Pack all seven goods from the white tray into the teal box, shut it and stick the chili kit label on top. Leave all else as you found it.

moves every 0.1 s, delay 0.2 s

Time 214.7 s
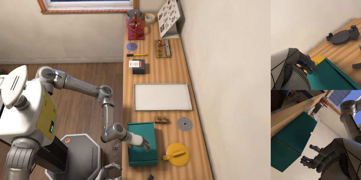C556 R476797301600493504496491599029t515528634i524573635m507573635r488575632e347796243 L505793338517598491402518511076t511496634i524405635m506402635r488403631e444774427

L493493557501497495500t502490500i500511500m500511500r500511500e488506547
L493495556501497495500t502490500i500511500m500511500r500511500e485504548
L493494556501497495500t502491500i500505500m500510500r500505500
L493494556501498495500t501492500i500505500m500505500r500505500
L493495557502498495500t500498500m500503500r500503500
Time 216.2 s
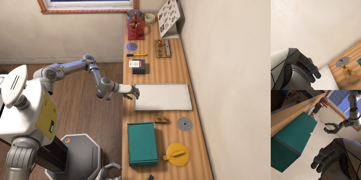C556 R476797301600493504495491599029t515528634i524573635m507573635r488575632e347796243 L496782426545589499411545500030t515473635i525426635m506426635r488425631e405772498

L484505554501499492500
L483507553500499492500e442488519
L483508553500500491500e442491513
L482509553500500491500
L481511552500500491500
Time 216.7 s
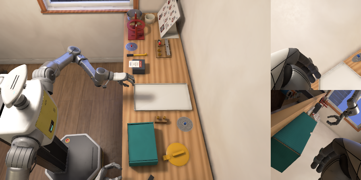C556 R476797302600493504495491599029t515528634i524573635m507573635r488575632e347796243 L489783454557582500418557499030t515473634i525426635m506426635r488425631e374764513

L480511552500500491500
L480511552500500491500
L481511553500499491500
L481512554500499491500
L480512553500499491500
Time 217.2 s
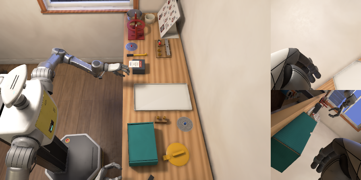C556 R476797302600493504495491600029t515528634i524573635m507573635r488575632e347796243 L479788482569572499428569500030t515473634i525426635m506426635r488425631e344771511

L480512553500500491500
L480512552500500491500
L482512551500500491500
L488517548500499491500
L496523542500499492500
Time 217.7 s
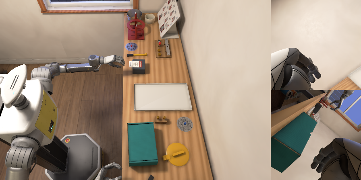C556 R476797302600493504495491600029t515528634i524573635m507573635r488575632e347796243 L470794511580560499440580501030t515473634i525426635m506426635r488425631e332792492

L508529529500500495500
L517531517500500498500
L520527507
L517520501500499500500
L509511498
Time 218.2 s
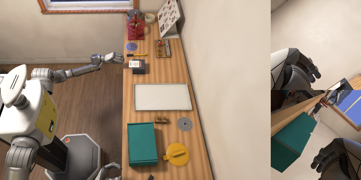C556 R476797302600493504496491600029t515528634i524573635m507573635r488575632e347796243 L470807530587550499450587501030t515473634i525426635m506426635r488425631e346802485

hold
hold
hold
hold
hold
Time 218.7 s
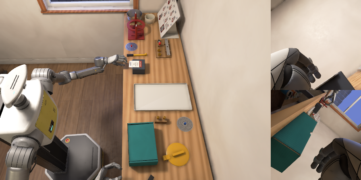C556 R476797302600493504496491600029t515528634i524573635m507573635r488575632e347796243 L475813530587550499450587500030t515473634i525426635m506426635r488425631e352804483

L500498499
hold
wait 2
L506499499
L513499499
L518499499
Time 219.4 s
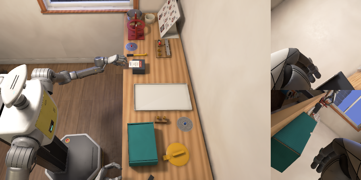C556 R476797302600493504496491600029t515528634i524573635m507573635r488575632e347796243 L475813530586550499450586500030t515473634i525426635m506426635r488425631e352804483

L519499499
L517498499
L514498500
L507498500
L502499499
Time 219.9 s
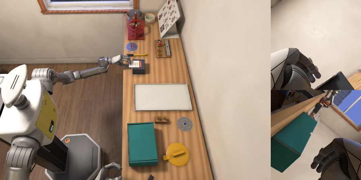C556 R476797302600493504496491600029t515528634i524573635m507573635r488575632e347796243 L485813530587550499450587500030t515473634i525426635m506426635r488425631e360804484

hold
hold
Lt500499500i500501500m501502500r500502500
Lt501496500i500504500m501505500r500505500
Lm500505500
Lt501496500i500504500m500505500r500505500
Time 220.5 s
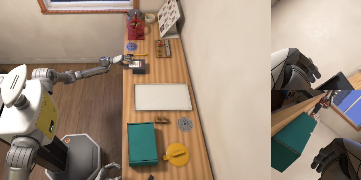C556 R476797302600493504496491600029t515528634i524573635m507573635r488575632e347796243 L487813530587550499450587500029t515472634i525427635m507427635r488426631e362803484

Lt500497500i500504500m500505500r500505500
Lt500497500i500504500m500505500r500505500
Lt500497500i500504500m500505500r500505500
Lt500497500i500504500m500505500r500505500
Lt500497500i500504500m500505500r500505500
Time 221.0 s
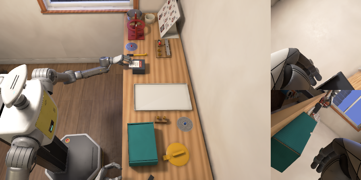C556 R476797302600493504496491600029t515528634i524573635m507573635r488575632e347796243 L487813530586550499450587500016t516467634i525433635m507436636r488435631e362803484

Lt500497500i500504500m500506499r500505500
Lt501497500i500505500m500506499r500505500
Lt501497500i500505500m500504500r500505500
Lt501496501i500505500m499500500
Lt500498500i500505500m500499499
